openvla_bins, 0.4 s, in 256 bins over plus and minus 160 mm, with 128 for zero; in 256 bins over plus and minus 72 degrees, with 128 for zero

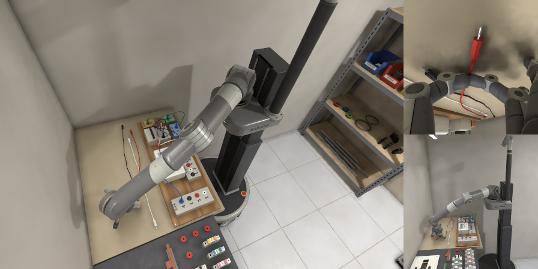R -373 327 1083, -18 24 95, -97 -23 -13, 0, tips 0 -13 158, 30 96 176, 0 5 162, -30 100 174. Base. Camera 1952, 11 -64 -76

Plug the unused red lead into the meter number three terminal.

128 128 128 128 128 128 1 128 134 123 128 128 128 128 120 120 128 127 128 128 128 128
